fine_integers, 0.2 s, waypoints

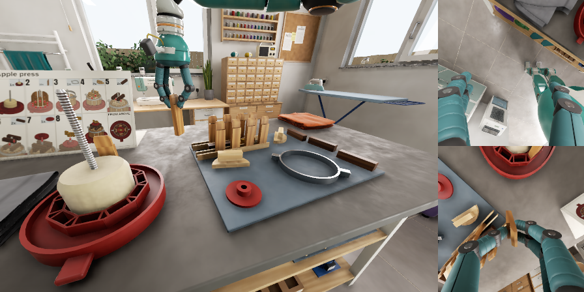R 561 -252 1004, 5 3 -100, 89 45 6, 8, tips 0 -13 144, 12 12 146, -12 12 146. L 275 392 1180, 0 0 -100, 0 -100 0, 126, tips 0 75 145, 12 -74 147, -12 -74 147. Base. Head -42 26. Camera 176 -62 1070, 67 -61 -44, -67 -74 0
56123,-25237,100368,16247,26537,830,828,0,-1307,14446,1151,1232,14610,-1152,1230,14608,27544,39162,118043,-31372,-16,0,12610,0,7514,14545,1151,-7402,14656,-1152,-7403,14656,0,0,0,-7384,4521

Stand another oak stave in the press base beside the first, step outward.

55469,-22141,102017,10930,29244,899,0,0,561,13525,1151,-182,13967,-1152,-185,13965,27534,39161,118079,-31373,-15,-17,12610,0,7514,14545,1151,-7402,14656,-1151,-7403,14656,1,12,-2,-7367,4523
